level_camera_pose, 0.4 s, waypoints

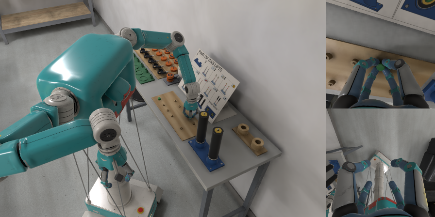R -149 683 450, 0 100 0, -92 0 39, 62, tips 0 -38 123, 38 0 123, 0 38 123, -38 0 123. L 156 1106 1139, 0 100 0, 100 0 -7, 14, tips 0 14 123, 13 0 124, 0 -14 124, -14 0 123. Base. Camera 1120, -1 67 74, 100 1 0
R463671363500600500408500539062t500500500i500500500m500500500r500500500 L539777535500600500600500493014t500500500i500500500m500500500r500500500 B500500500

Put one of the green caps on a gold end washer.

Rm500501500 L539775535501600500600499493000t500489494i484500490m500517490r516500491
